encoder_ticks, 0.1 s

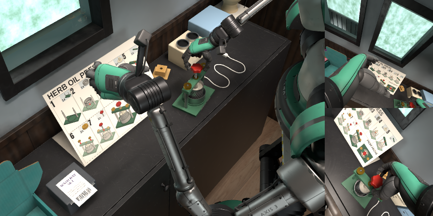R joints 55 99 -91 128 30 -36 67, 343 -375 181, -1 -1 -100, 100 -7 -1, 48, tips 15 16 124, 24 79 126, 6 79 126, -10 40 66, -21 39 59. L joints 47 29 -16 114 63 -82 70, 494 65 545, 1 -84 -55, -100 -5 6, 96, tips 15 12 123, 21 -106 124, 4 -106 125, -13 -107 122, -28 -104 102. Torso joints 441. Base. Camera 275 698 1150, 12 -65 -75, -98 -19 0
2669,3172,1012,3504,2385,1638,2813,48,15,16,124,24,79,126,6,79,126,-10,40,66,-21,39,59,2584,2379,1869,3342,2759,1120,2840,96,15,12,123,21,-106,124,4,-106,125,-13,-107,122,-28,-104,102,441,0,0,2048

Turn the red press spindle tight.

2619,3191,1062,3462,2556,1776,2531,39,15,19,124,24,73,126,6,74,126,-10,40,66,-21,39,59,2584,2379,1869,3341,2759,1120,2840,96,15,12,123,21,-106,124,4,-106,125,-13,-107,122,-28,-104,102,441,0,0,2048
